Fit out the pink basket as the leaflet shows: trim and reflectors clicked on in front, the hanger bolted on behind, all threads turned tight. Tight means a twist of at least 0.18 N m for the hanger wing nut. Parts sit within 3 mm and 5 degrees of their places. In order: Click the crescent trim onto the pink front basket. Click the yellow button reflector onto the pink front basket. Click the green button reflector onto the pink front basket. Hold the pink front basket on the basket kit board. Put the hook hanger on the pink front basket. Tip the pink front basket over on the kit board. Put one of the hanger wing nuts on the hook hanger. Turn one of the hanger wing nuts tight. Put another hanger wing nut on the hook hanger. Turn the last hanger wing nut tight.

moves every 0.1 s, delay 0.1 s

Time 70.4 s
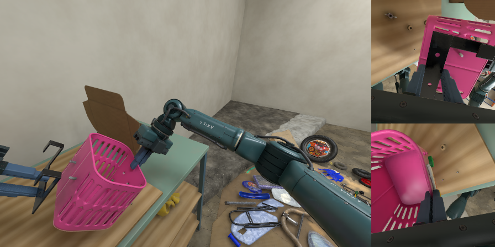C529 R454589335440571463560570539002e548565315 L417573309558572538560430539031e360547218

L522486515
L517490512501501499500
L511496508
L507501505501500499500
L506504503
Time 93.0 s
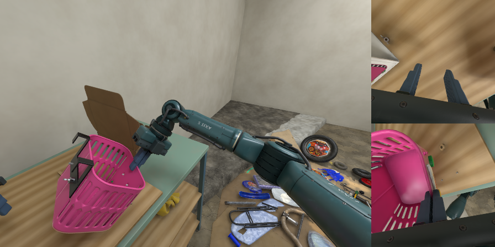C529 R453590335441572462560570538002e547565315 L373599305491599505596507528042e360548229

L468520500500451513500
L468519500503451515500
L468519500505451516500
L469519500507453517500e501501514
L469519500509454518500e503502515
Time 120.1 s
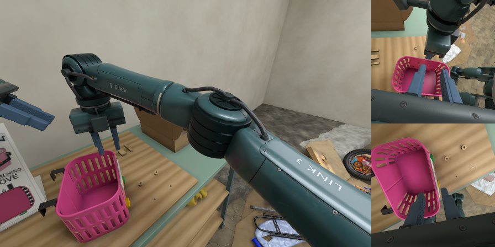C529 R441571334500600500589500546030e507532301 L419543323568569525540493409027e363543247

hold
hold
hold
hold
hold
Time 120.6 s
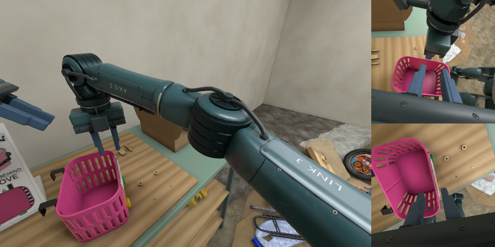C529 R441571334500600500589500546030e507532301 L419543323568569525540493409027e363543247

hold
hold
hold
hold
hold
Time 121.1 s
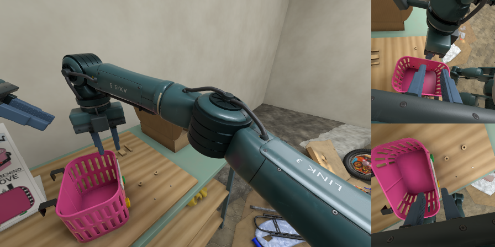C529 R441571334500600500589500546030e507532301 L419543323568569525540493409027e363543247

done
